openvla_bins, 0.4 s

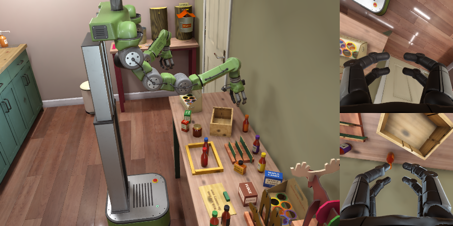R 412 -66 1718, 26 79 55, -29 -49 83, 26, tips 18 -21 147, 18 22 147, -18 21 146, -18 -21 146. L -23 -336 2183, 4 85 52, -52 -42 74, 26, tips 19 21 131, 18 -21 130, -18 -22 130, -18 22 131. Base. Camera 1879, -4 -85 -52

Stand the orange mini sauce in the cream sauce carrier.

150 169 137 128 128 128 54 128 128 128 128 128 128 128 128 128 128 128 128 128 128 128 128 128 128 54 128 128 128 128 128 128 128 128 128 128 128 128 128 128 128
